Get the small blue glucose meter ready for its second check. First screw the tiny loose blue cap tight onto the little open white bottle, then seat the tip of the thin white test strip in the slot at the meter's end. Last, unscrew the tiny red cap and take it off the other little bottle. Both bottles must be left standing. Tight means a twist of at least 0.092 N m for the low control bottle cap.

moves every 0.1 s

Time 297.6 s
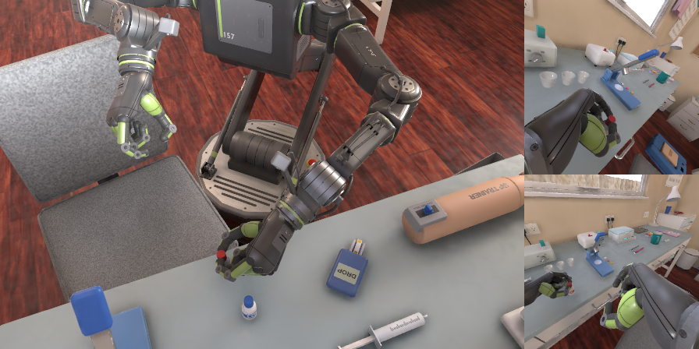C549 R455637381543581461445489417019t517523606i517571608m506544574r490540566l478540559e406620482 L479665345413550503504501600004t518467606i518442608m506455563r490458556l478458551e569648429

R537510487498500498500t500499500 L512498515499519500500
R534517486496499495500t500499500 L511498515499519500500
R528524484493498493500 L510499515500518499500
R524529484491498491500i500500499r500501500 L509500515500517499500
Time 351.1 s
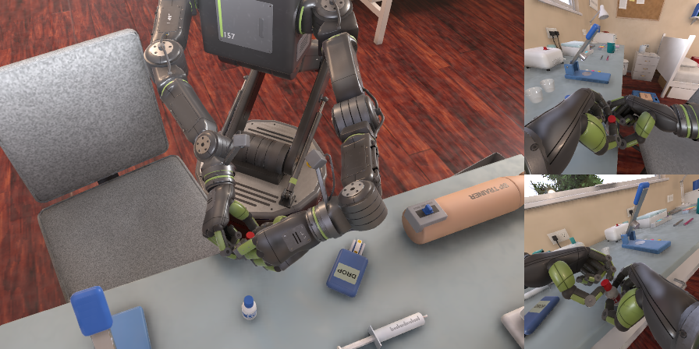C549 R496677356565554447447484417008t518530606i518563609m506545563r490543556l478542551e442652469 L492670357444573539568514572006t517469607i518438608m506457574r490460565l479461559e549657426

Lt500498500i500505500
Lt500503500i501505500
Lt500501499i500501499
Lt501498498i501502498m500500499r500499499l500500499
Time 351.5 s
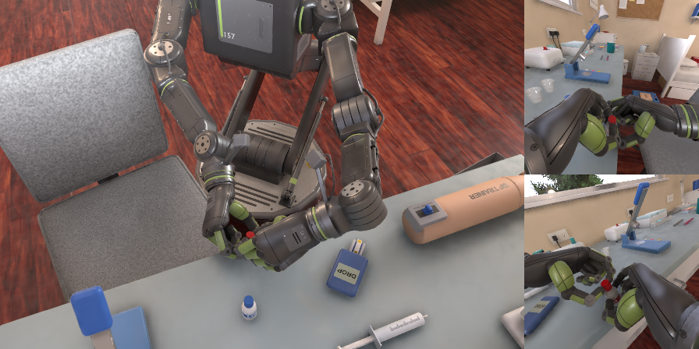C549 R496677356565554447447484417008t518530606i518562608m506545563r490543556l478542551e442652469 L492670357444573539568514572006t517470607i518441608m506457574r490460565l479461559e549657426

Lt501494498i501504497m500500497r500500497l501500497
Lt501494498i501505497
L500499502500499500500t500494498i501507497m500500497r500500497
L500499501501492500500m500500497r500500497l501500497
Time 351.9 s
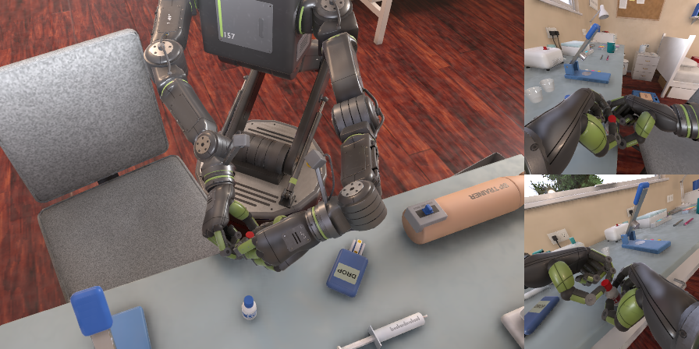C549 R496677356565554447447484417008t518530606i518562608m506545563r490543556l478542551e442652469 L492670358444573539568514572003t518467606i519441607m506457571r491460562l479461557e550658426

L501499501503484500500m500500497
L502499502504476500500m500500497r500500497
L501499502505470500500i501508496m500500497r499500497l500500498
L501499503505467500500m500500497
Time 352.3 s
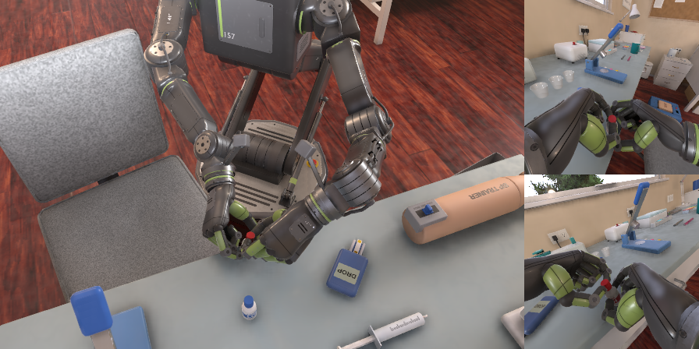C549 R496677356565554447447484417008t518530606i518562608m506545563r490543556l478542551e442652469 L492670357434571522540509591003t517467606i518441608m506457567r491460559l479461554e560671432

L500499503505466501500t501494497m500500497r500499498l500499498
L499498503505465501500
L499498503506465501500m500499498l500499499
L499498503506465501500r499499499l500499499
